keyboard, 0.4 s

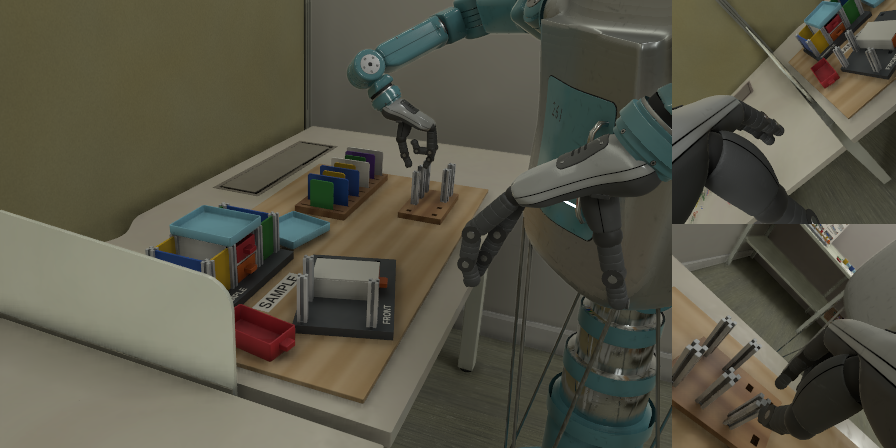R 181 410 1267, 7 100 -3, 92 -8 -39, 12, tips 15 28 125, 15 66 125, 6 44 74. L 183 256 469, 0 100 0, 91 0 -40, 96, tips 15 12 123, 21 -106 124, 4 -106 125. Base. Camera 1278, 1 40 92, 100 -2 0

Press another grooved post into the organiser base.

R> d1 f17 x1
